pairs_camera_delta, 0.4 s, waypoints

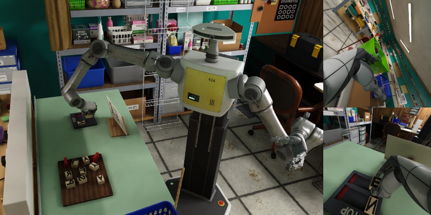R -470 38 1999, -24 58 78, 90 -17 40, 23, tips 14 23 134, 16 76 135, 7 49 67, -11 47 60. L 452 162 1162, -91 5 -40, -32 -71 63, 104, tips 9 10 133, 25 -112 135, 6 -113 135, -11 -113 131. Base. Camera 1199, 6 -84 -53

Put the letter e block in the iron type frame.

R: position x=-3 y=+5 z=+17 rotation rx=+1.8 ry=+2.2 rz=+0.5 grip=-15 thumb thumb_x=+1 thumb_y=+13 thumb_z=-3 index index_x=+2 index_y=-13 index_z=-3 middle middle_x=+0 middle_y=-1 middle_z=+1 ring ring_x=+0 ring_y=+0 ring_z=+0 | L: position x=+0 y=+0 z=+0 rotation rx=+0.0 ry=-0.1 rz=+0.1 | base forward=+0 left=+0 turn_left=+0.0
